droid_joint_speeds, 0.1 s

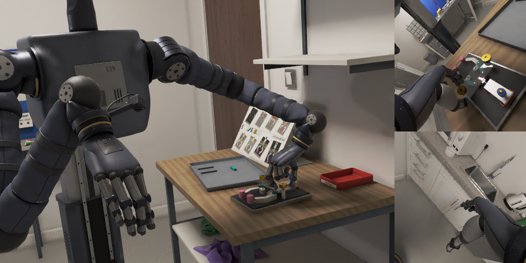R joints 27 13 -25 130 8 -115 30, 470 -133 262, 0 0 -100, 100 0 0, 96, tips 15 -12 123, 21 106 124, 4 106 125, -13 107 122, -28 104 102. L joints -39 65 20 87 95 -97 -140, 210 531 69, 1 0 -100, 57 82 1, 38, tips 15 -20 125, 24 -73 125, 7 -73 125, -10 -40 66, -22 -40 59. Torso joints 795. Base. Camera 1059 -403 524, -79 57 -20, 60 80 -9

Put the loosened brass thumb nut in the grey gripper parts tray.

[0.00, 0.00, 0.00, 0.00, 0.00, 0.00, 0.00, 0.00, 0.000, 0.000, 0.000, 0.000, 0.000, 0.000, 0.000, 0.000, 0.000, 0.000, 0.000, 0.000, 0.000, 0.000, 0.000, 0.07, 0.13, -0.24, 0.17, -0.25, -0.01, -0.52, 0.68, 0.000, -0.024, 0.000, 0.000, 0.027, 0.000, 0.000, 0.027, 0.000, 0.000, 0.000, 0.000, 0.000, 0.000, 0.000, 0.000, 0.000, 0.000, 0.00]
